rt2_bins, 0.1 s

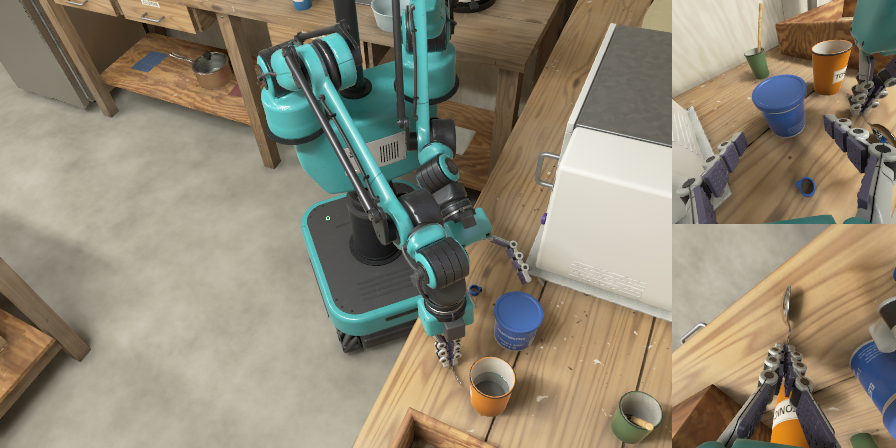R 765 -73 20, 13 0 -99, 2 100 1, 1. L 696 57 58, 87 12 -47, 14 -99 0, 107. Camera 1207 -284 1014, -64 8 -77, 28 95 -13

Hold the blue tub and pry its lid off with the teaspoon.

0 128 127 132 129 126 121 255 128 128 128 128 128 128 20
